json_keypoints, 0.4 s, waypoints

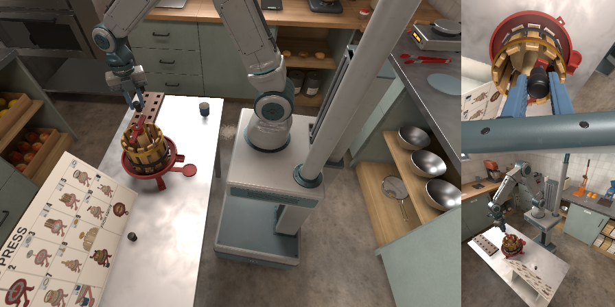R 515 14 308, -5 9 -99, -85 -53 0, 24. Base. Camera 101 567 840, 9 -60 -80, -99 -17 1
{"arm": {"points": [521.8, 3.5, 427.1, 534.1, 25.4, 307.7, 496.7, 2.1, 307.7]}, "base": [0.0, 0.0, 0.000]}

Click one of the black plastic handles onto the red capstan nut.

{"arm": {"points": [516.7, 5.0, 424.0, 518.1, 20.7, 304.6, 501.0, 10.0, 304.7]}}
